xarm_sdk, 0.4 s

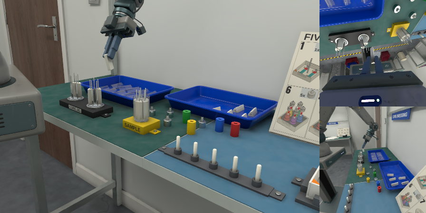R 425 132 182, -51 -30 -80, 30 -94 16, 11. Base. Camera 71 -678 304, 53 79 -31, 83 -56 2
arm.set_servo_cartesian([424.9, 132.5, 181.8, 169.1, 35.1, 11.6])
arm.set_gripper_position(85)
base.move(0.0, 0.0, 0.0)

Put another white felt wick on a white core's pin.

arm.set_servo_cartesian([387.6, 151.0, 169.5, 177.9, 45.4, 16.7])
arm.set_gripper_position(76)
base.move(-0.2, 0.0, 0.0)
